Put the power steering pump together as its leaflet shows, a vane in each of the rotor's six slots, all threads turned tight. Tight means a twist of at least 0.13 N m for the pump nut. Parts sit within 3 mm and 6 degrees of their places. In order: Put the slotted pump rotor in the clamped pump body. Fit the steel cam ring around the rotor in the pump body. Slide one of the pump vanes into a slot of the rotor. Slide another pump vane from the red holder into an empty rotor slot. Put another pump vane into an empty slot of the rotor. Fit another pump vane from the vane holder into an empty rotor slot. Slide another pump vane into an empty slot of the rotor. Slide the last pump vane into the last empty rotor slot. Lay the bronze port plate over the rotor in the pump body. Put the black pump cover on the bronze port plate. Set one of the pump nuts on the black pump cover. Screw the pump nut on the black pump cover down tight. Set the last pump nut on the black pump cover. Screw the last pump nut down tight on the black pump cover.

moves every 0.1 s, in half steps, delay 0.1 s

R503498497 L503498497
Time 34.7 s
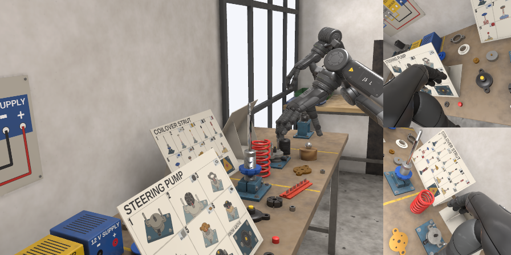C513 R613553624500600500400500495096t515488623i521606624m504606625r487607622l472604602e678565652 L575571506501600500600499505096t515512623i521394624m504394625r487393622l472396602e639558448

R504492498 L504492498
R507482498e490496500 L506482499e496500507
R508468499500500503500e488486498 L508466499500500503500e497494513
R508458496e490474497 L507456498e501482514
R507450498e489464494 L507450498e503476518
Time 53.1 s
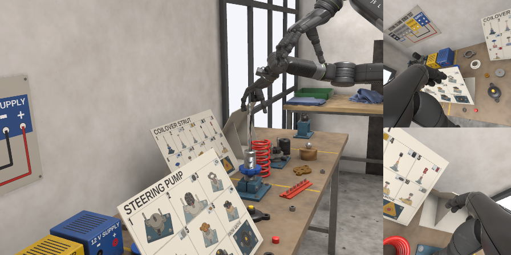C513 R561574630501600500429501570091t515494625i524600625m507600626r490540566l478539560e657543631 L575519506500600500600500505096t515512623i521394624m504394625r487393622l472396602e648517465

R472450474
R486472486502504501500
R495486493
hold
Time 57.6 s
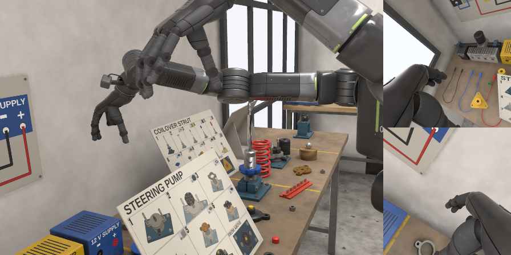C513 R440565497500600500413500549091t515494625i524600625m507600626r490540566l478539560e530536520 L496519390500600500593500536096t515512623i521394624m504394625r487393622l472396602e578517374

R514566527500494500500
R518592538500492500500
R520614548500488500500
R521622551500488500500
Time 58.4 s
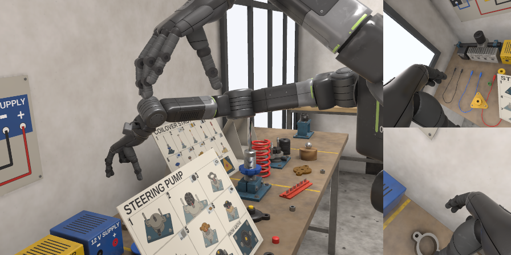C513 R445601512500600500408500539091t515494625i524600626m507600626r490540566l478539560e538554540 L496519390500600500593500536096t515512623i521394624m504394625r487393622l472396602e578517374

R520606542500490500500
R516588537499492502500
R511560525
R507536516500496500500
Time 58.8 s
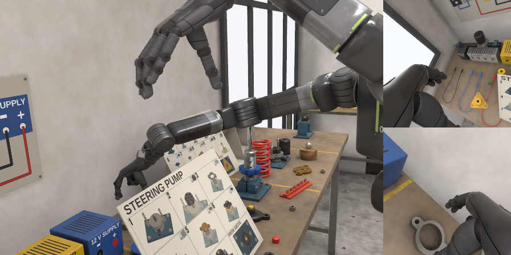C513 R448622520500600500405500532091t515494625i524600626m507600626r490540566l478539560e543562546 L496519390500600500593500536096t515512623i521394624m504394625r487393622l472396602e578517374

R505514507500498500500
hold
hold
hold
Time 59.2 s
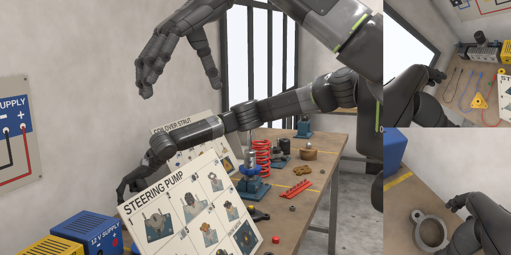C513 R449628522500600500405500531091t515494625i524600626m507600626r490540566l478539560e544564546 L496519390500600500593500536096t515512623i521394624m504394625r487393622l472396602e578517374

R503512497
R502528494
R502542491
R502546491
R503540497e495512481
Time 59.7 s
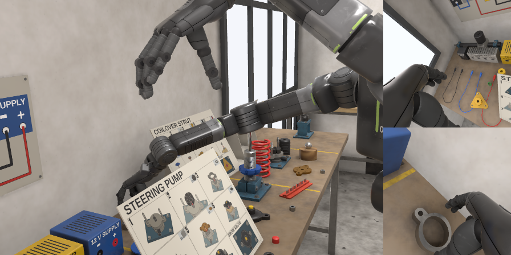C513 R448634521500600500405500531091t515494625i524600626m507600626r490540566l478539560e543567543 L496519390500600500593500536096t515512623i521394624m504394625r487393622l472396602e578517374

R504530498
R503514500
hold
hold
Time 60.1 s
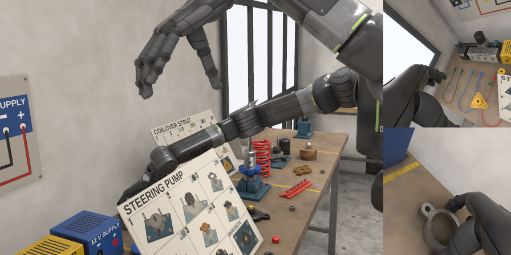C513 R448640521500600500405500531091t515494625i524600626m507600626r490540566l478539560e543568541 L496519390500600500593500536096t515512623i521394624m504394625r487393622l472396602e578517374

Rt500502500i500498500m500498500
Rt500508500i500492500m500493500
Rt500511500i500489500m500489500
Rt500510500i500489500m500489500
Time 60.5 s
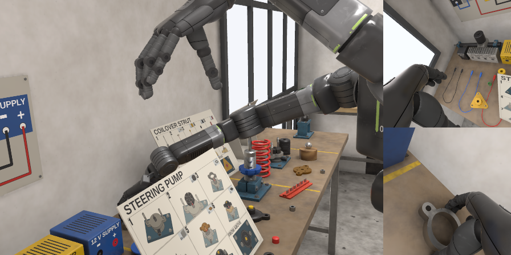C513 R448640521500600500405500531081t515499625i524595626m506596626r490540566l478539560e543568541 L496519390500600500593500536096t515512623i521394624m504394625r487393622l472396602e578517374

Rt500501500i499500500m500499500
Rt500508500i499497500m500497499r500501499l501500498
Rt501517500i499493500m500494499r500500497l501500497
Rt501522499i500490500m500490499
Rr500500497l501500497
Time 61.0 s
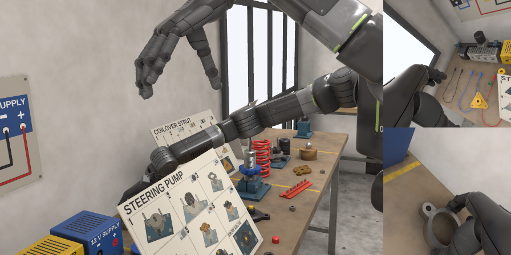C513 R448640521500600500405500531071t515504625i523590625m506590625r490540564l479539558e543568541 L496519390500600500593500536096t515512623i521394624m504394625r487393622l472396602e578517374

Rt501522499i499488500m500488499r500500497
Rl501501498
Rr500500497l500500498
Rl500500498
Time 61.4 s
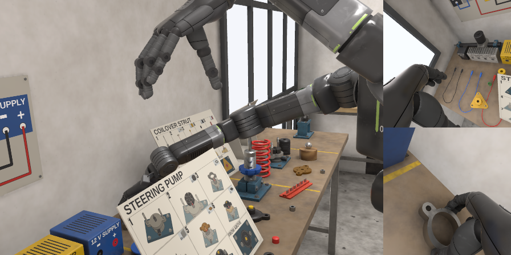C513 R448640521500600500405500531069t515505625i524589625m507589625r490540560l479540555e543568541 L496519390500600500593500536096t515512623i521394624m504394625r487393622l472396602e578517374

hold
R503488500t501523498r500501498l500501498
R503476500
R501452496500498500500
R496430489500496500500r500501499l500501499
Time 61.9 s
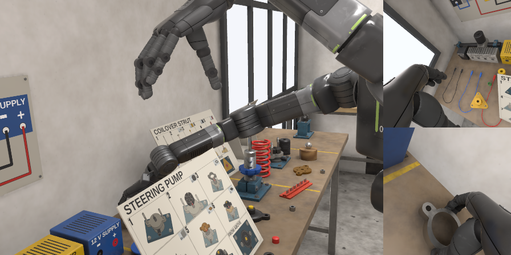C513 R448638521500600500405500531069t515505625i524589625m507589625r490541558l479540552e543568542 L496519390500600500593500536096t515512623i521394624m504394625r487393622l472396602e578517374

R490404481500490500500
R483384470500484500500
R479370459499480502500r499501499l500501499
R480364452500476500500
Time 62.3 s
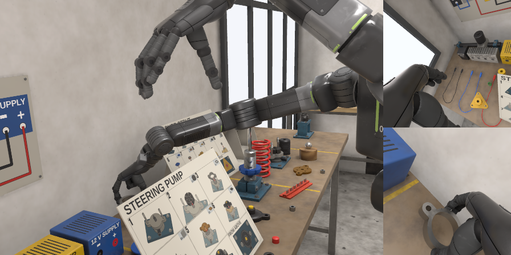C513 R445617516500600500402500522069t515505625i523589625m507589625r490542557l478541551e541560544 L496519390500600500593500536096t515512623i521394624m504394625r487393622l472396602e578517374

R485364449500476500500e480450483
R489364447500476500500e478446479
R494366444500476500500e479446475
R501366439500476500500e479448469
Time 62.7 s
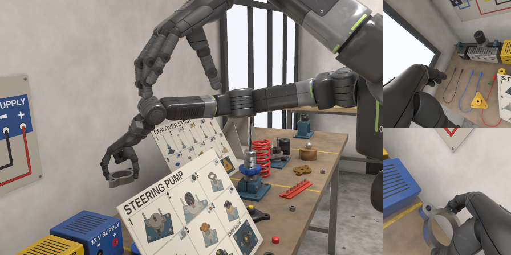C513 R443595508500600500400500508069t515505625i523589625m507589625r490542556l478542551e538553542 L496519390500600500593500536096t515512623i521394624m504394625r487393622l472396602e578517374

R508366437500476500500e480446468
R514368436500476500500
R516370436500476500500
R519368436500476500500
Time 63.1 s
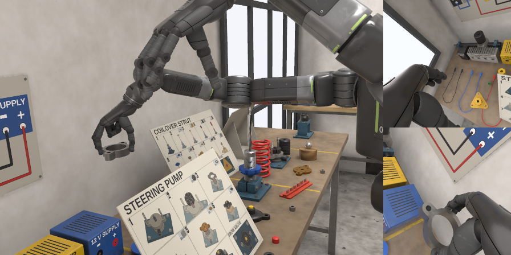C513 R444570496500600500400500492069t515505625i523589625m507589625r490542556l478542551e535543536 L496519390500600500593500536096t515512623i521394624m504394625r487393622l472396602e578517374

R520378441500478500500
R519394448499482502500
R516420464500486500500t500522499r500501499
R513442475
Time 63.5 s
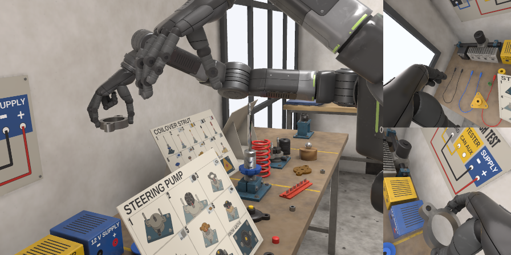C513 R447549485500600500402500478069t515505625i523589625m507589625r490542556l478542551e532533528 L496519390500600500593500536096t515512623i521394624m504394625r487393622l472396602e578517374

R509466486500496500500
R506482492
hold
hold
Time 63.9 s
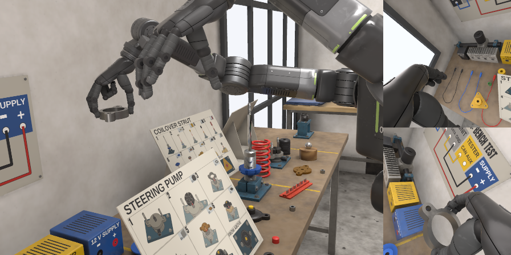C513 R448544483500600500403500475069t515505625i523589625m507589625r490543555l478542551e532529525 L496519390500600500593500536096t515512623i521394624m504394625r487393622l472396602e578517374

B500500499
B497496492
B491490477
B485484461
B480478447
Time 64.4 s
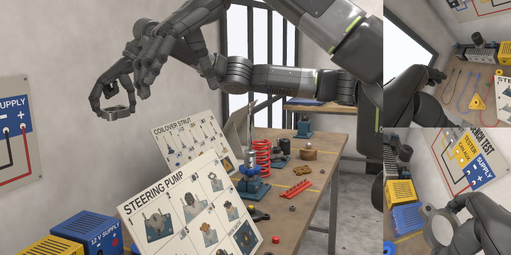C513 R449544489500600501402500478069t515505625i524589625m507589625r490543555l478542551e535529531 L495520395501600501594499533096t515512623i521394624m504394625r487393622l472396602e576517378

B476474437
B473471431
B472471429
B473472431
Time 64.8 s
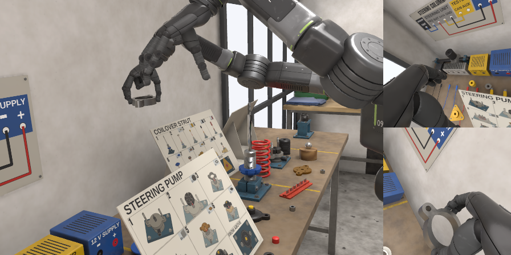C513 R467544543500600500400500498069t515505625i523589625m507589625r490543555l478542551e562529569 L493519442500600500599500514096t515512623i521394624m504394625r487393622l472396602e568517410

B476475438
B480480450
B486486464
B493492480
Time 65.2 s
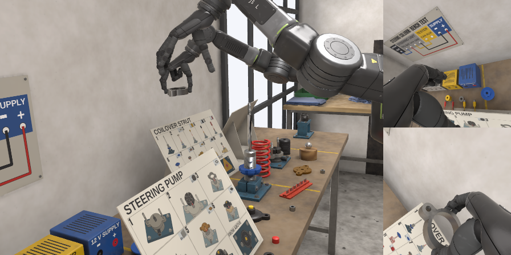C513 R488544580500600499401500514069t515505625i523589625m507589625r490543555l478542551e581529586 L498519476500600499600500498096t515512623i521394624m504394625r487393622l472396602e567517429

B498495490
B499492486
B498484471
B495475454
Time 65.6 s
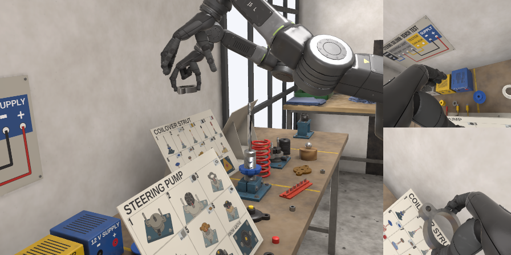C513 R494544589500600500402500519069t515505625i523589625m507589625r490543555l478542551e589529592 L498519485501600500600499493096t515512623i521394624m504394625r487393622l472396602e566517437

B493467441
B493463433
B492461429
B492461429
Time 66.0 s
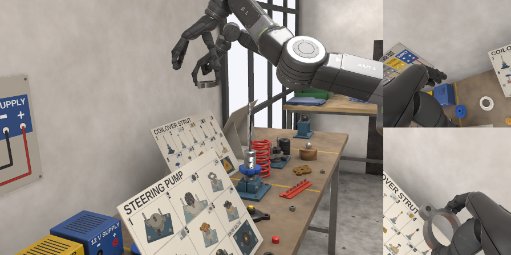C513 R518544628500600500406500535069t515505625i523589625m507589625r490543555l478542551e611529615 L505519524500600500597500477096t515512623i521394624m504394625r487393622l472396602e563517464

B493464434
B494469442
Rt502523498 B495475454
B497483468
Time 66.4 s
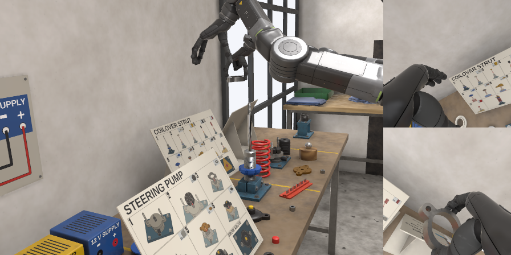C513 R552544667500600500415500552069t515505625i523589625m507589625r490543555l478542551e641529635 L520519567500600499591500458096t515512623i521394624m504394625r487393622l472396602e565517497

B499492485
hold
hold
hold
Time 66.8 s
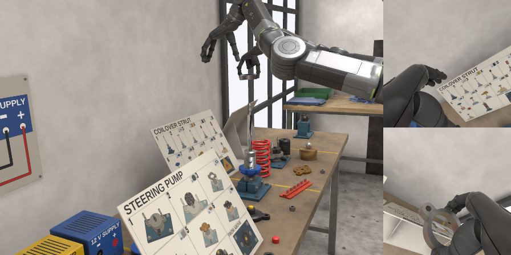C513 R564544677500600500418500557069t515505625i523589625m507589625r490543555l478542551e651529640 L526519579500600499588500453096t515512623i521394624m504394625r487393622l472396602e566517506

hold
hold
hold
hold
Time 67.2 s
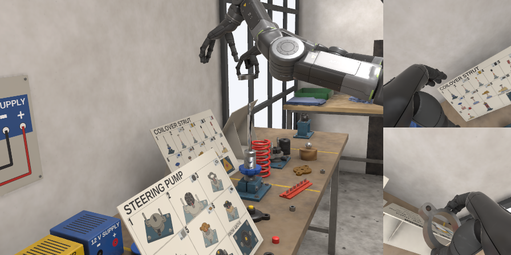C513 R563544676500600500418500557069t515505625i523589625m507589625r490543555l478542551e651529640 L525519579500600500588500453096t515512623i521394624m504394625r487393622l472396602e567517507

hold
R507508488500498500500 L499498494
R520526482500494500500
R540556473500488500500
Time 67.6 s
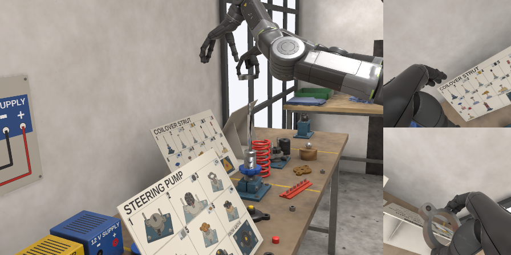C513 R564544676500600500418500557069t515505625i523589625m507589625r490543555l478542551e651529641 L525519579500600500588500453096t515512623i521394624m504394625r487393622l472396602e567517507

R553578461500484500500
R559598450500482500500
R559608445500480500500
R553614445500478500500e588556516
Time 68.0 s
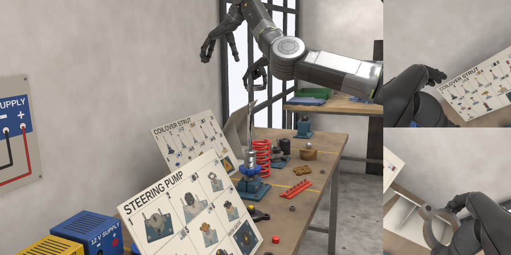C513 R572559670500600500413500549069t515505625i523589625m507589625r490543555l478542551e665541647 L526519580500600500588500453096t515512623i521394624m504394625r487393622l472396602e567517507

R549616447500478500500e580546509
R545618449498480499500e570542503
R542620452498480499500e562538500
R538622454497480500500e552536496
